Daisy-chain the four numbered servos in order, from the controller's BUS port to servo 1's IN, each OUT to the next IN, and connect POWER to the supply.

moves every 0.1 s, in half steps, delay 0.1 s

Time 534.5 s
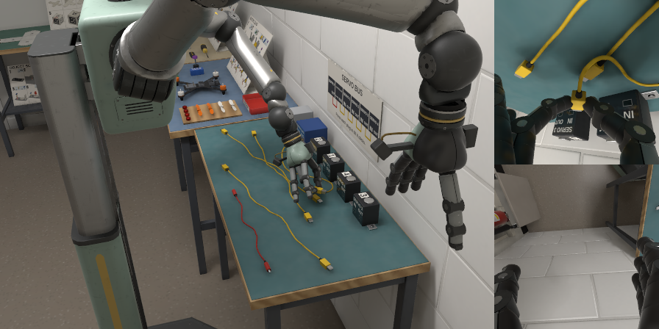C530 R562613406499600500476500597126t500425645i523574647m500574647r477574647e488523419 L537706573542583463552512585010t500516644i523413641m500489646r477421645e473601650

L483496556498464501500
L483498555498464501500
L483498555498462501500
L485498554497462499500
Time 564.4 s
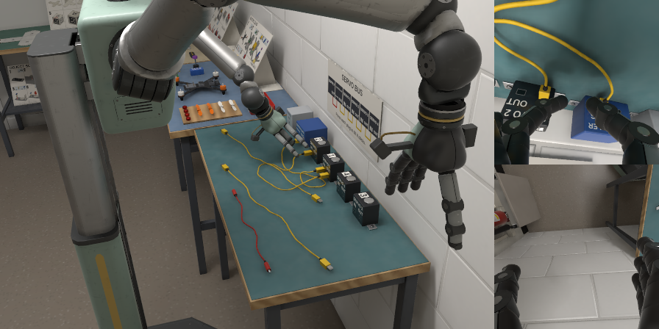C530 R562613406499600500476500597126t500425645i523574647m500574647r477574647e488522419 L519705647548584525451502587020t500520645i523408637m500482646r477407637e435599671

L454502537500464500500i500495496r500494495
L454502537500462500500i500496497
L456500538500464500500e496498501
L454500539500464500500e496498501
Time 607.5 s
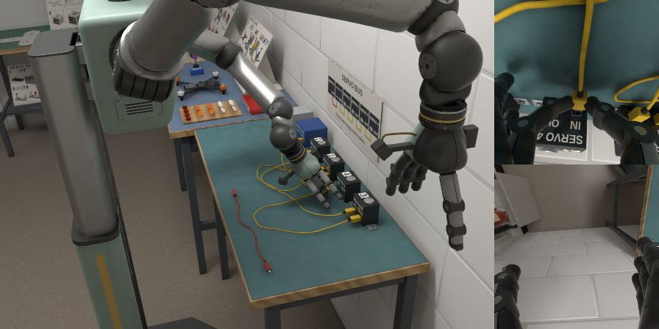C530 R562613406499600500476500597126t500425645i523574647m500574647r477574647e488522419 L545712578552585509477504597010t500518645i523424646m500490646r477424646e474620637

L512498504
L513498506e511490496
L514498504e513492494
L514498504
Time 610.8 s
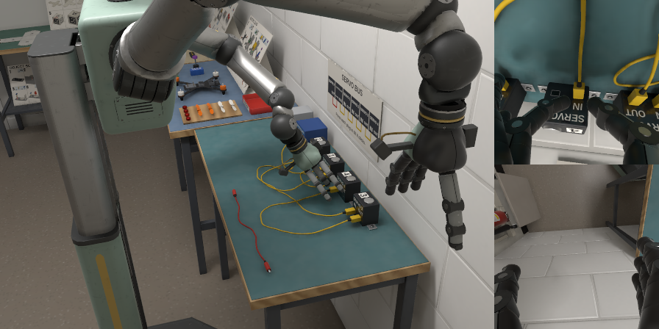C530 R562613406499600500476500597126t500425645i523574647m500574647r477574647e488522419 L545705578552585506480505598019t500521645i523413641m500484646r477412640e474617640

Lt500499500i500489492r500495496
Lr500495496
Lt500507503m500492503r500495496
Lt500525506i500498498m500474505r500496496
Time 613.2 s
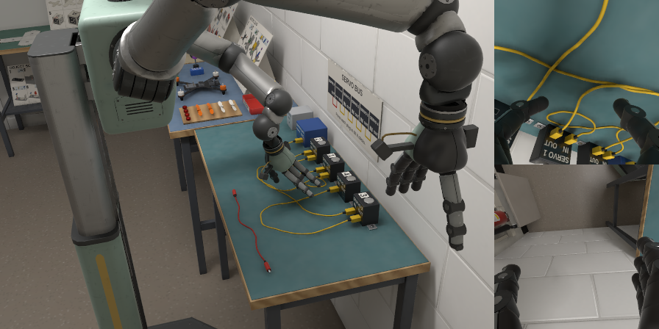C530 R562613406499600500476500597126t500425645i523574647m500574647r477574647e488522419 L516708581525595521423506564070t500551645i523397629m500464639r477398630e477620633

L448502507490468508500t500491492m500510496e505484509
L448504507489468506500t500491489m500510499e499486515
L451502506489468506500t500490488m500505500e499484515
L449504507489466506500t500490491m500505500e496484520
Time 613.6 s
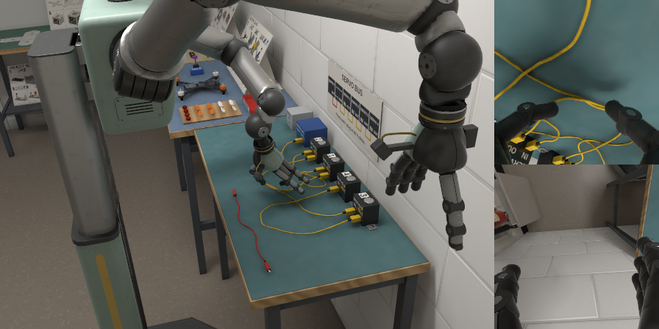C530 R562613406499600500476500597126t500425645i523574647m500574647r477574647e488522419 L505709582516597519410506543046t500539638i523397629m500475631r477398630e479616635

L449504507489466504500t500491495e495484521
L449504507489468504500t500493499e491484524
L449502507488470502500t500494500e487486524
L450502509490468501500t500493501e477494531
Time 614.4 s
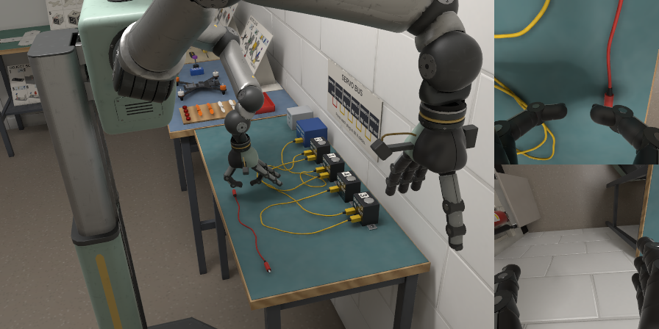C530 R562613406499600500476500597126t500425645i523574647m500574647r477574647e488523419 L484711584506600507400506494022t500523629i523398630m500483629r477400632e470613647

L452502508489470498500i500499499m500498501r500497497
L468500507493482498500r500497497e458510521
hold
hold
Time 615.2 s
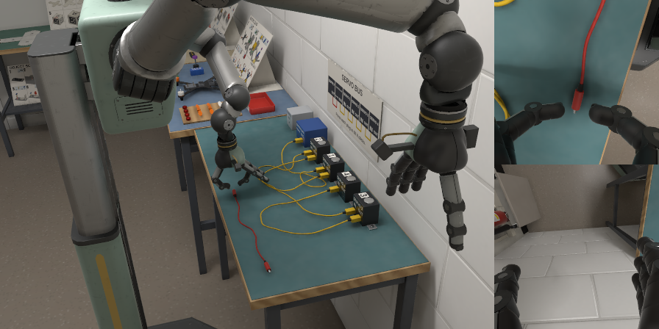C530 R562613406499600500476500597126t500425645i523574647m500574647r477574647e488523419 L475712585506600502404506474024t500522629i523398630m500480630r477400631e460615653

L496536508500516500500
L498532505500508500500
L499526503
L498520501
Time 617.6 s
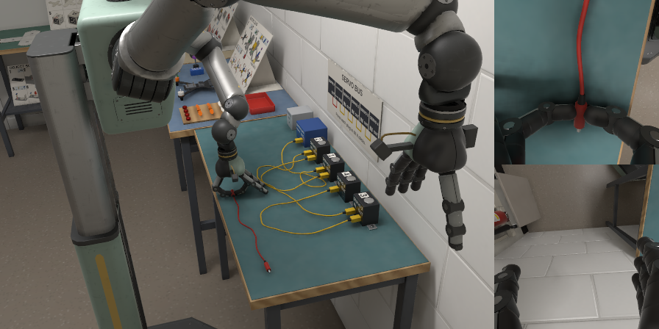C530 R562613406499600500476500597126t500425645i523574647m500574647r477574647e488523419 L474721586505600501401505485005t500516627i523401632m500493629r477403634e456618654

L501490502t500481490i500506505m500527479r500506504
L499478503i500506504r500506504
L497462503499504498500t500482489i500505503m500528477r500504503e509480508
L495452504501510496500m500528476r500506503
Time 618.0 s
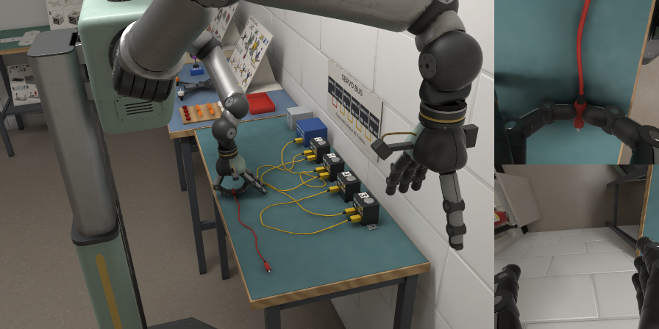C530 R562613406499600500476500597126t500425645i523574647m500574647r477574647e488523419 L474719587506600501401506484004t500514627i523408638m500493630r477409638e457617654

L496458508503520490500
L495470510506528485500r500503502
L491480511505530484500r500505503
L491486511503532484500
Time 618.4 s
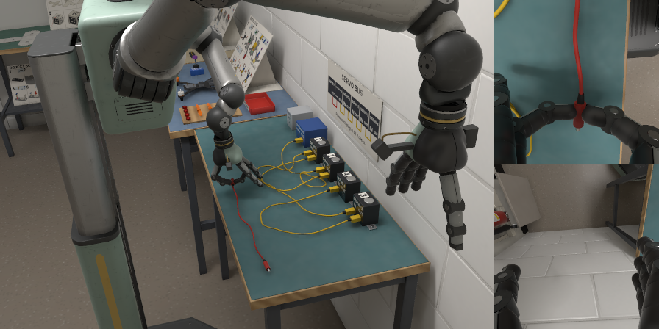C530 R562613406499600500476500597126t500425645i523574647m500574647r477574647e488523419 L474710588513599502401513499004t500514627i523416643m500493630r477414642e456613657

L494488513500532483500r500502501
L494488513499530484500r500501500
L494486515499530484500
L494484513499530484500e432466536
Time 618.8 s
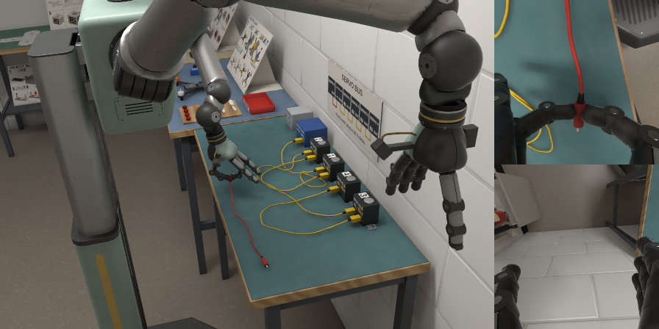C530 R562613406499600500476500597126t500425645i523574647m500574647r477574647e488523419 L473708590525597499406524522004t500514627i523416643m500493630r477417643e445609664

L494486515496530482500r500503501e430464530
L496486514496530482500e433466527
L497486516496530482500
L496486514494530483500i500495497r500502501
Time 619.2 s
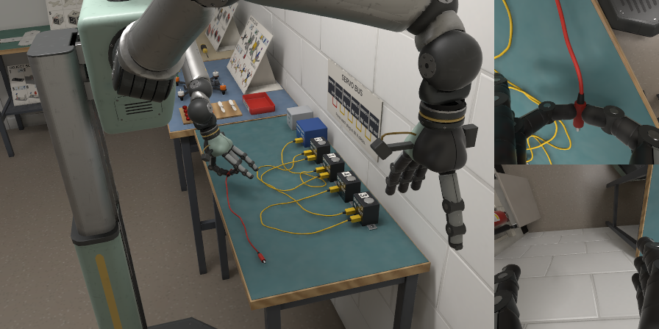C530 R562613406499600500476500597126t500425645i523574647m500574647r477574647e488522419 L472705593535593491416535542004t500514627i523416643m500493630r477420644e431602671

L496486514492530484500
L496486512492528484500
L496492508494518489500
hold
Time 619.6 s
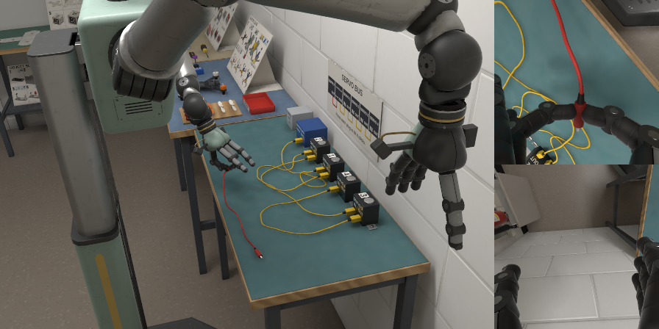C530 R562613406499600500476500597126t500425645i523574647m500574647r477574647e488522419 L472702595542588478432546557004t500514627i523412641m500493630r477422645e419596674

hold
hold
hold
hold
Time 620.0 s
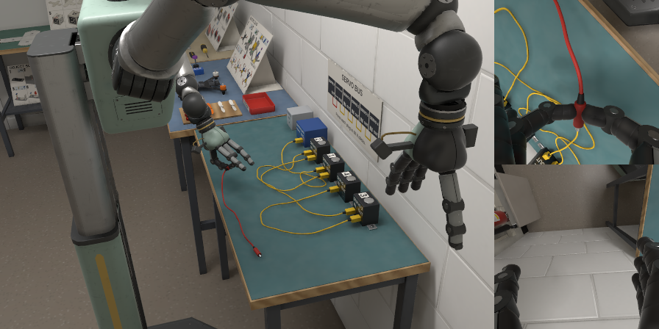C530 R562613406499600500476500597126t500425645i523574647m500574647r477574647e488522419 L472701595543587476434548558004t500514627i523411640m500493630r477422645e418595674

hold
hold
hold
L498500501
hold
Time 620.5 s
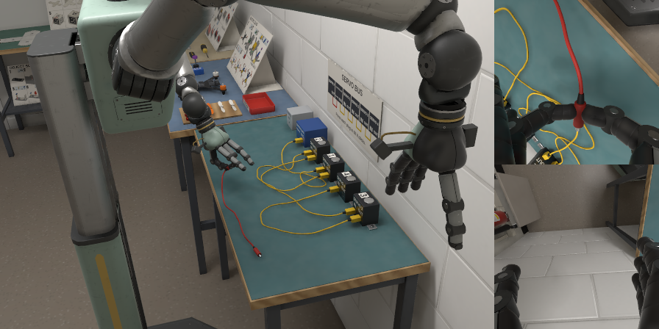C530 R562613406499600500476500597126t500425645i523574647m500574647r477574647e488522419 L472701595543587476434548558004t500514627i523411640m500493630r477422645e418595674

hold
B502506500
B505517500
B508528500
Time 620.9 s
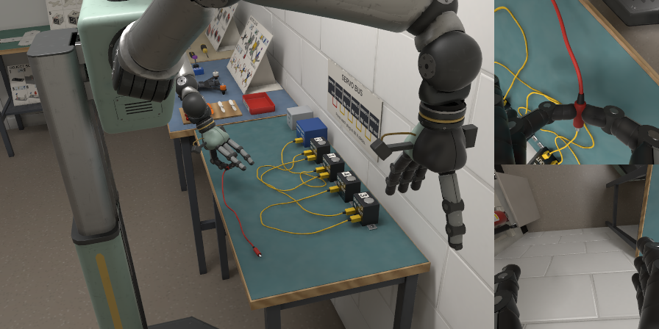C530 R562613407499600500476500597126t500425645i523574647m500574647r477574647e488522420 L472701596543587476434548558004t500514627i523411640m500493630r477422645e418595675

B510539500
B513548500
B515556500
B516560500
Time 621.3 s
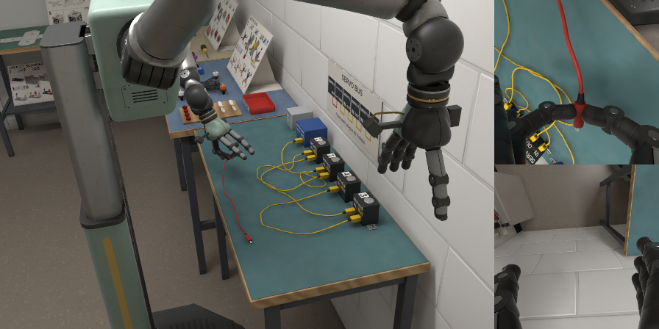C530 R562613427499600500476500597126t500425645i523574647m500574647r477574647e488522437 L473701616543587476434548558004t500514627i523411640m500493630r477422645e418595692

B517563500
L497500499 B517561500
B516560500
B515556500
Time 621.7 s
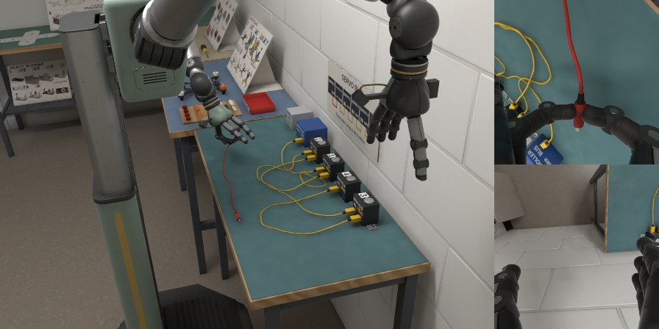C530 R563613455499600500476500597126t500425645i523574647m500574647r477574647e489522464 L473702644543587476434548558004t500514627i523411640m500493630r477422645e419595719

B513547500
B510539500
B507529500
B505518500
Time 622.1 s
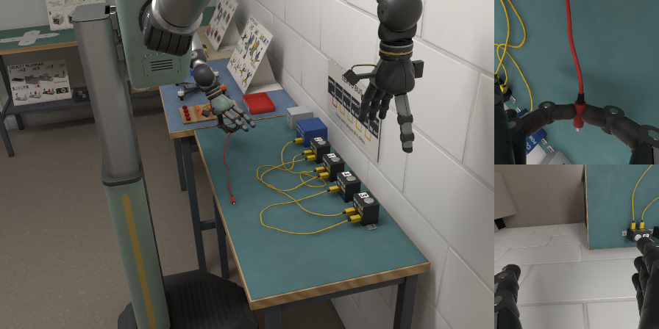C530 R563612477499600499476501597126t500425645i523574647m500574647r477574647e489522486 L473702665542587475434548558004t500514627i523411640m500493630r477422645e419595741

hold
hold
hold
hold
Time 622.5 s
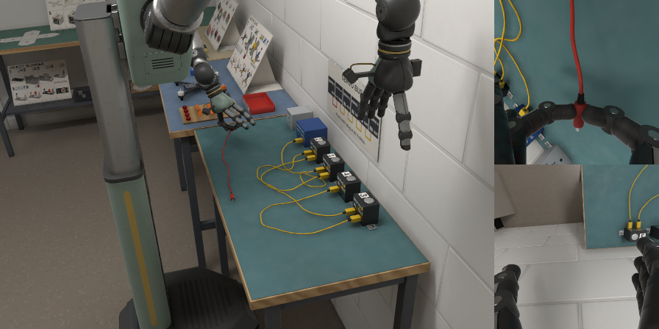C530 R563613478499600500477500597126t500425645i523574647m500574647r477574647e490523491 L473702667542587476434548558004t500514627i523411640m500493630r477422645e420595746

hold
hold
hold
hold
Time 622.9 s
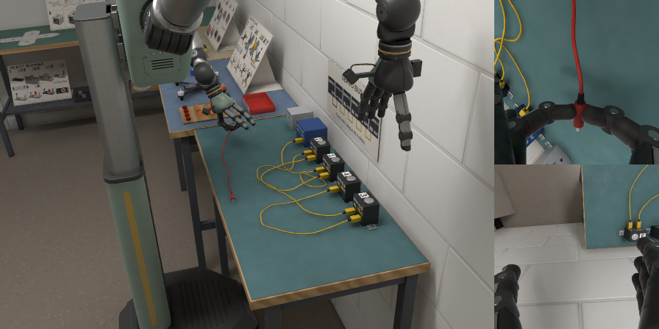C530 R563613478499600499476500597126t500425645i523574647m500574647r477574647e490522491 L473702668543587476434548558004t500514627i523411640m500493630r477422645e420595746

hold
hold
hold
hold
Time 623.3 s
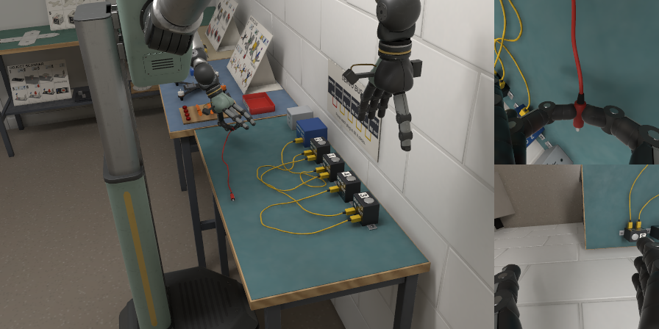C530 R563613478499600500476500597126t500425645i523574647m500574647r477574647e490522491 L474702667543587476434548558004t500514627i523411640m500493630r477422645e420595746

L496478527
L493454553500502500500
L490438569500504500500
L489432578500504500500
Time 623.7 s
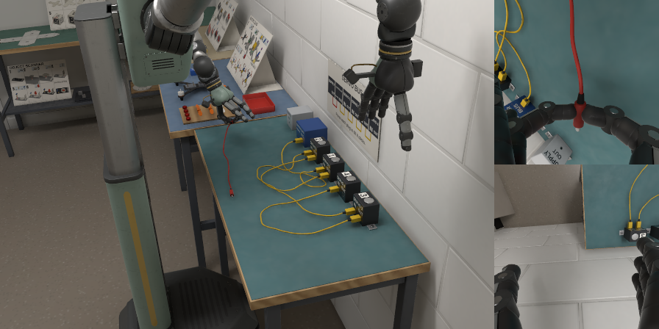C530 R564613478499600500476500597126t500425645i523574647m500574647r477574647e490522491 L473695675542587475435548559004t500514627i523411640m500493630r477422645e413589747

L490430582500504500500
L491430579500504500500
L492430581500504500500
L491432579500504500500
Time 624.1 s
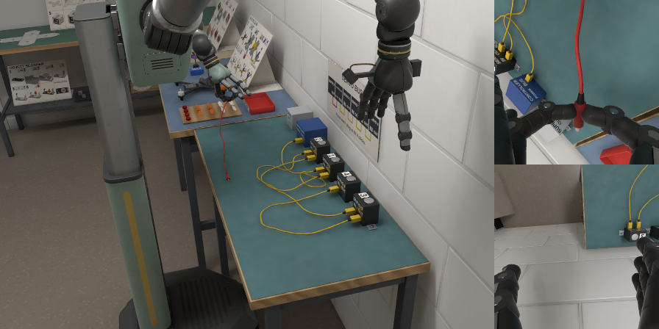C530 R563613478499600500477500597126t500425645i523574647m500574647r477574647e490522491 L471680692542587474437548561004t500514627i523411640m500493630r477422645e391574744

L491432579500504500500e433476466
L492432581500504500500
L492430581500504500500
L491432579501504502500
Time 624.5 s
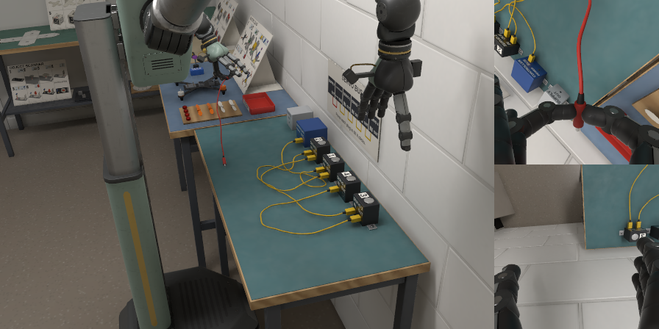C530 R563613478499600500476500597126t500425645i523574647m500574647r477574647e490523491 L469665710541587473439548562004t500514627i523411640m500493630r477422645e374566736

L498436581501506502500
L507454570498510501500
L528504533498516501500
L547556490496520501500
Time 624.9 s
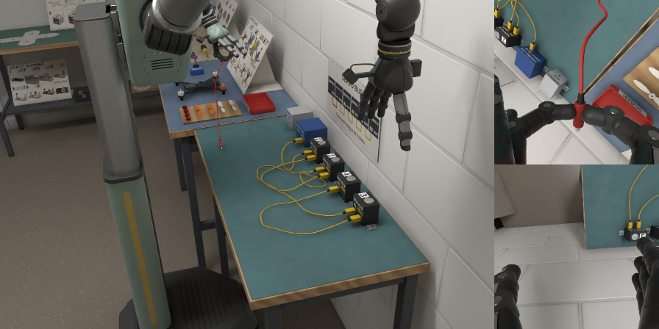C530 R563613478499600500476500597126t500425645i523574647m500574647r477574647e490523491 L469653726539587470442548566004t500514627i523411640m500493630r477422645e371563734

L557580468496522501500
L555584462499522503500
L552582461499522503500
L550580462498522501500
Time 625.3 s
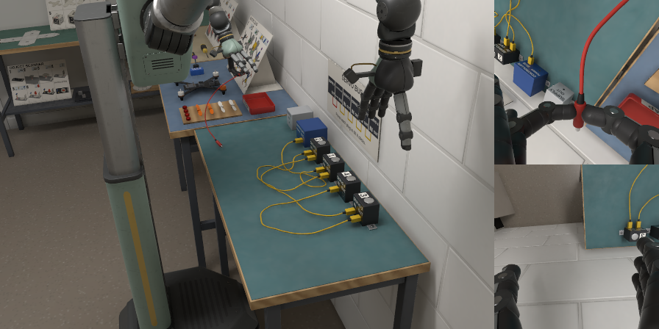C530 R564613479499600499476500597126t500425645i523574647m500574647r477574647e490523491 L482671719531587462453549573004t500514627i523411640m500493630r477422645e390570744

L551582459498520501500
L554582460498520501500
L553582463498522501500
L553582463499522503500e603554492
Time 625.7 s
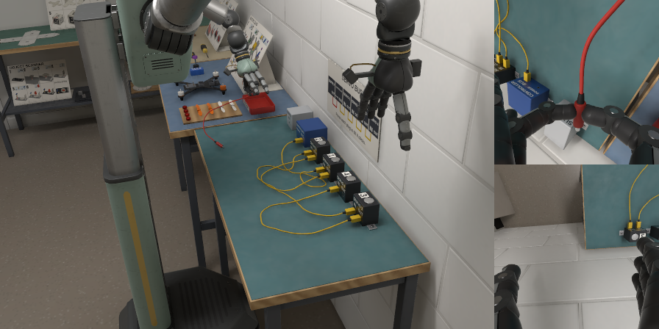C530 R563613478499600499476500597126t500425645i523574647m500574647r477574647e489522491 L493689711524586455465551579004t500514627i523411640m500493630r477422645e411582748

L555580462499520503500e609552484
L556576466498518501500
L553572475500514500500
L551562489500510500500
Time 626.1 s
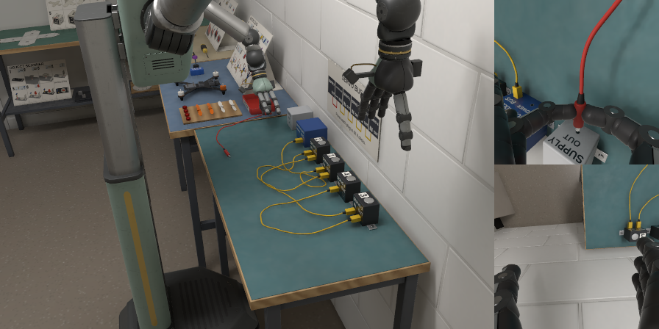C530 R563613478499600499476500597126t500425645i523574647m500574647r477574647e489522491 L506707703515585450477552582004t500514627i523411640m500493630r477422645e434594745

L543546502
L534532507
L516518505
hold
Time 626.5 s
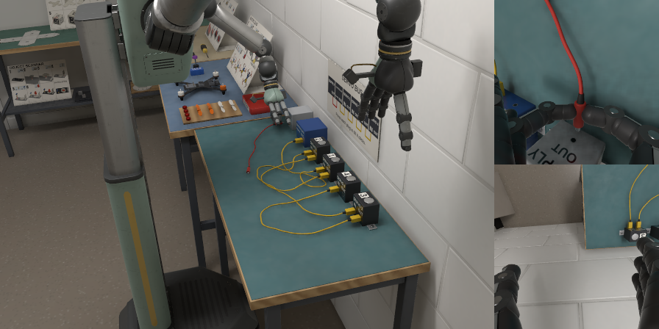C530 R563613478499600500476500597126t500425645i523574647m500574647r477574647e489522491 L515716703513585450479552583004t500514627i523411640m500493630r477422645e448602739

L498498501
hold
L498498501
Lt500482487i500493494m500528477r500487493
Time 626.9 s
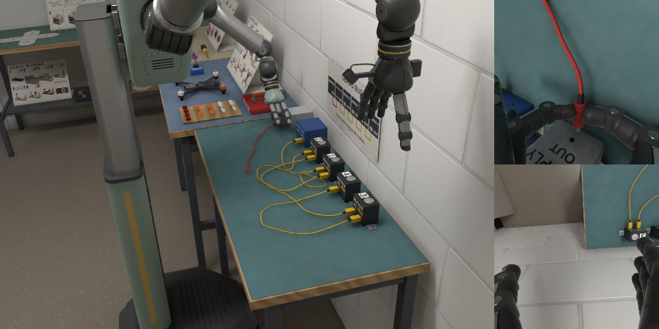C530 R563613478499600500477500597126t500425645i523574647m500574647r477574647e489522491 L515717703514586450479552583004t500514627i523411640m500493630r477422645e448603738

Li500492494r500480488
Lr500481488
Li500493494r500484488
Li500493494
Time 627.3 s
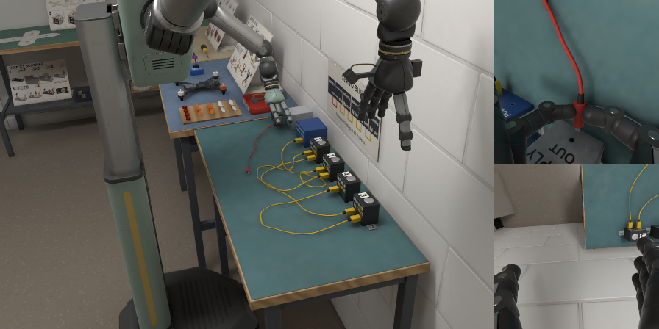C530 R563613478499600500476500597126t500425645i523574647m500574647r477574647e489522491 L515717703514586450479552583004t500514627i523407637m500493630r477404634e448603738

Li500493494
Li500493494
Li500493494
hold
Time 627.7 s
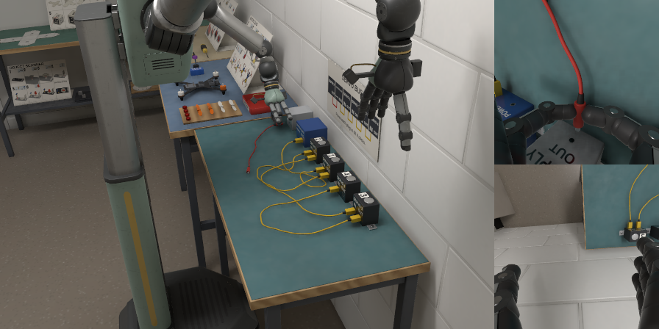C530 R563613478499600500476500597126t500425645i523574647m500574647r477574647e489522491 L515717703514586450479552583004t500514627i523403634m500493630r477397628e448603738

hold
L500498500500502500500
L510496499500506500500
L518496496500510500500
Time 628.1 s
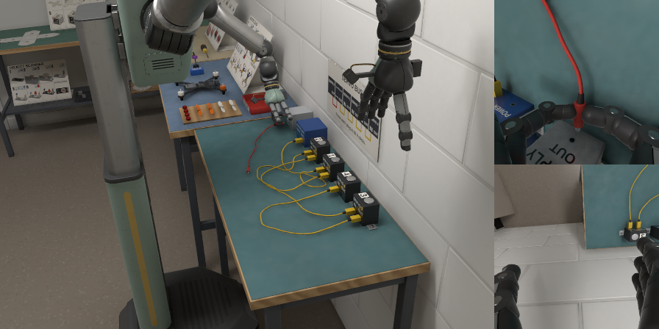C530 R563613478499600500476500597126t500425645i523574647m500574647r477574647e489522491 L515717703513586450480552583004t500514627i523400632m500493630r477397628e448603738

L512496498
hold
L498498501
hold
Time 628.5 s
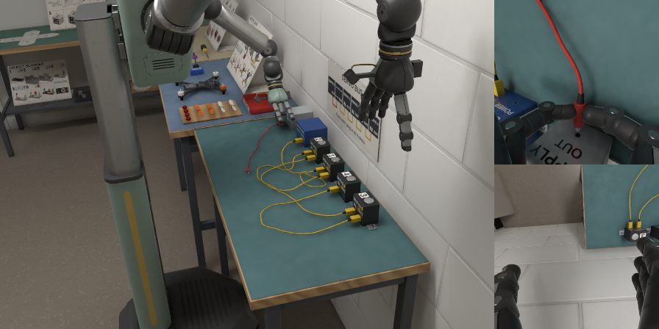C530 R564613478499600500476500597126t500425645i523574647m500574647r477574647e489522491 L518716703511586449483552584004t500514627i523400632m500493630r477397628e452603737

hold
L500498500
L503498501501500502500
L508498504
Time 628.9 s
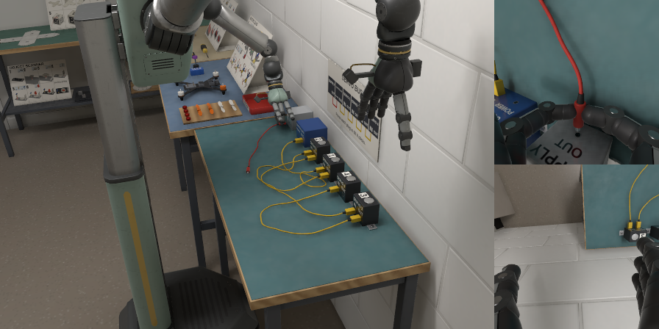C530 R563613478499600500476500597126t500425645i523574647m500574647r477574647e489522491 L518716703511586449483552584004t500514627i523400632m500493630r477397628e452603737

L511498502
L511498502
L511498502
L514496504
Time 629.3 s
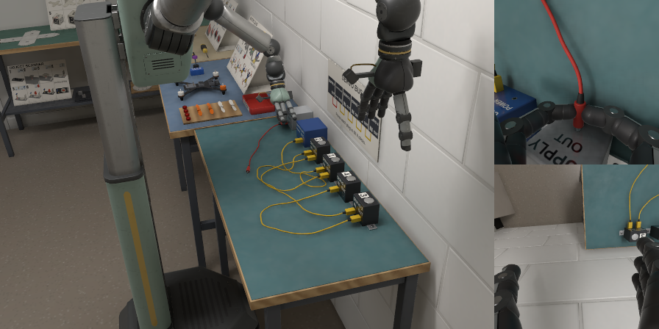C530 R563613478499600500476500597126t500425645i523574647m500574647r477574647e489522491 L520716703510586450482551584004t500514627i523400632m500493630r477397628e454603735

L516496505
L519496506
L521496505
hold
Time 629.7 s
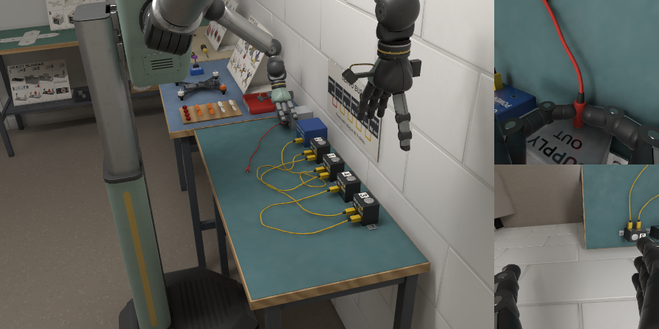C530 R563613478499600500476500597126t500425645i523574647m500574647r477574647e490522491 L521716704509586450482551584004t500514627i523400632m500493630r477397628e456604734

hold
hold
L511496502501500497500
hold
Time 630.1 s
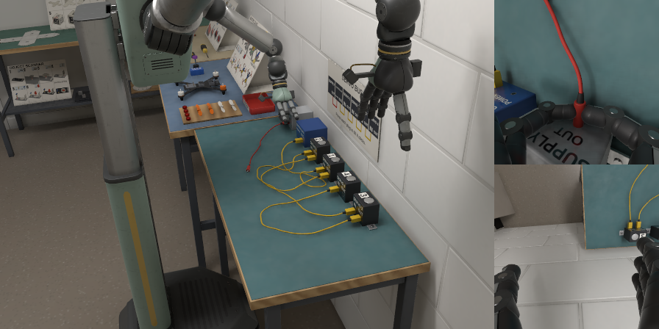C530 R563613478499600500476500597126t500425645i523574647m500574647r477574647e490523491 L522716704510586450482551584004t500514627i523400632m500493630r477397628e457604734

hold
L504498501
L497498499
L496498499
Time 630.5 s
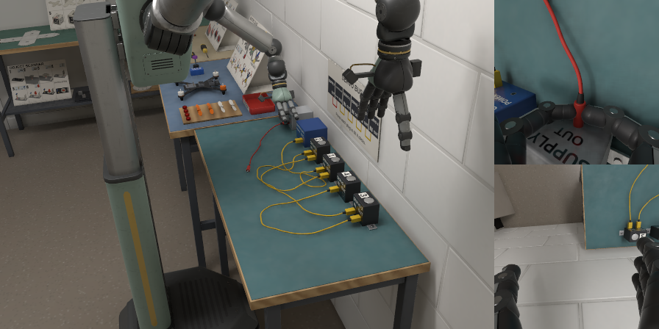C530 R563613478499600500476500597126t500425645i523574647m500574647r477574647e490522491 L522716704511586450482551584004t500514627i523400632m500493630r477397628e456604734

hold
hold
L502498499t500486491i500497497m500523484
L504500501t500495497i500499499m500509495
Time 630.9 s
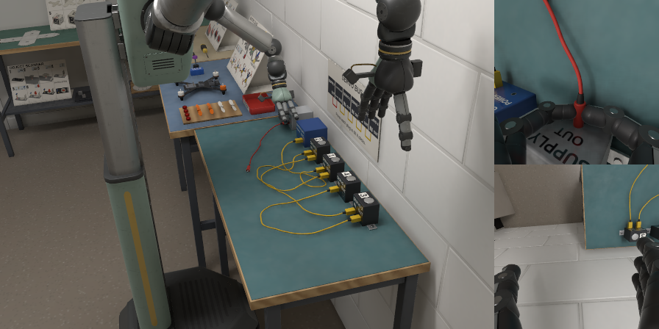C530 R563613478499600500477500597126t500425645i523574647m500574647r477574647e489522491 L521716704511586450482551584004t500514627i523400631m500493630r477397628e455604735

Lt500501500i500499500m500501500
L504500501m500501500
Lt500501500i500499500m500500499
L501498502t500501500i500500501
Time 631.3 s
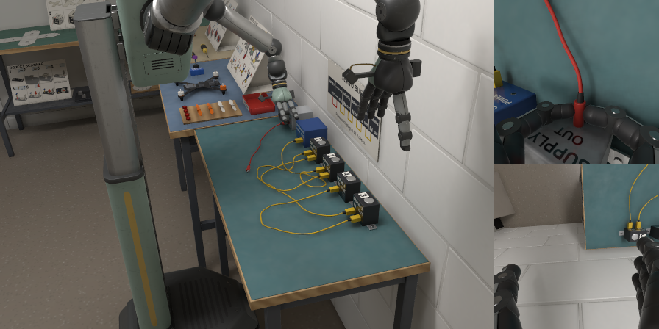C530 R563613478499600500476500597126t500425645i523574647m500574647r477574647e489522491 L522716704510586450482551584007t500516627i523400632m500491631r477397628e456604734

L491488505t500503500m500498499
L480476509t500507500i500499500m500492499
L468470511t500506501i500497498m500490500r500501500
L462470511t500503501m500493500
